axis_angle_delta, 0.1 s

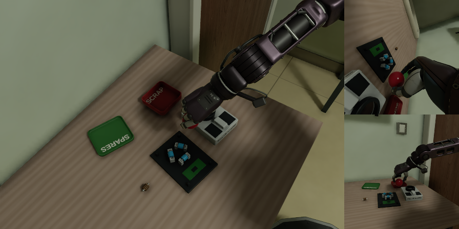R 529 -174 93, 41 -22 -88, 47 88 0, 23, tips 13 15 104, 12 64 105, 6 38 53, -8 36 47, -18 35 42. Base. Camera 430 203 664, 21 -54 -82, -95 -31 -4

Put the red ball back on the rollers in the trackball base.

position: 1.3 4.6 -0.2; rotation: 0.82 -0.58 -0.03 0.2; gripper: 0.8; thumb: 0.0 1.3 -0.2; index: 0.1 -1.3 -0.2; middle: 0.0 0.0 0.0; ring: 0.0 -0.1 0.1; little: 0.0 0.0 0.0
base: 0.0 0.0 0.0
